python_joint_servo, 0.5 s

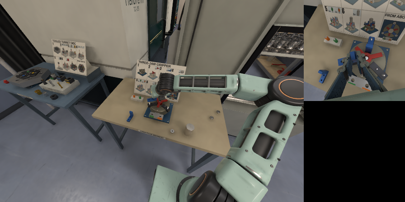R joints 32 66 95 125 78 -66 72, 486 284 176, 51 29 -81, 50 -86 0, 13. Torso joints 373. Base. Head 17 47. Camera -4 158 660, 66 20 -73, 30 -95 0
arm.servo_j([0.564, 1.154, 1.666, 2.187, 1.362, -1.158, 1.260])
arm.gripper.move(0.013)
torso.move(0.373)
base.move(0.000, 0.000, 0.000)
head.move(0.302, 0.814)

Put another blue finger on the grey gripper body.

arm.servo_j([0.567, 1.159, 1.643, 2.201, 1.335, -1.148, 1.278])
arm.gripper.move(0.000)
